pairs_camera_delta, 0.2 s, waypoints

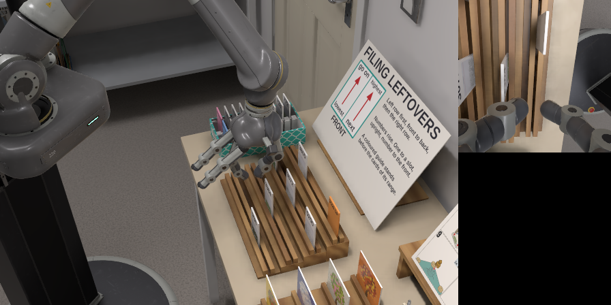R 52 43 1452, -6 76 65, -96 13 -24, 12, tips 0 -19 175, 30 124 157, 0 16 178, -30 124 157. Base. Camera 1946, -5 -74 -67

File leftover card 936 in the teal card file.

position x=+4 y=+37 z=-32 rotation rx=-0.2 ry=+0.2 rz=-0.1 grip=+1 thumb thumb_x=+0 thumb_y=+0 thumb_z=+0 index index_x=+0 index_y=+0 index_z=+0 middle middle_x=+0 middle_y=-1 middle_z=+0 ring ring_x=+0 ring_y=+0 ring_z=+0 | base forward=+0 left=+0 turn_left=+0.0
